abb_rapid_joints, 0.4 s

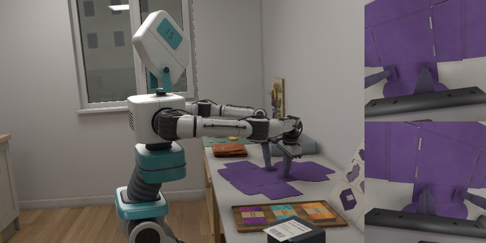R joints 83 16 -90 53 98 -75 35, 603 -81 22, 1 25 -97, 1 97 25, 0. L joints 84 15 -92 51 100 -75 33, 604 77 22, -1 -26 -97, 2 97 -26, 0. Torso joints 317. Base. Camera -211 -1413 559, 25 95 -17, 96 -26 -7
T_ROB_R: MoveAbsJ [83.0,16.2,-90.2,52.9,97.6,-75.5,35.3], vmax, fine, tool0;
T_ROB_R: g_MoveTo 0.0;
T_ROB_L: MoveAbsJ [83.7,15.0,-92.0,50.8,100.1,-75.1,32.7], vmax, fine, tool0;
T_ROB_L: g_MoveTo 0.0;
Set_torso [317.1];
Set_base [0.0,0.0,0.0];

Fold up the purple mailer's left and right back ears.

T_ROB_R: MoveAbsJ [90.5,19.3,-91.5,56.4,101.2,-81.3,36.7], vmax, fine, tool0;
T_ROB_L: MoveAbsJ [90.9,17.9,-92.5,54.2,102.4,-81.5,34.4], vmax, fine, tool0;
Set_torso [313.8];
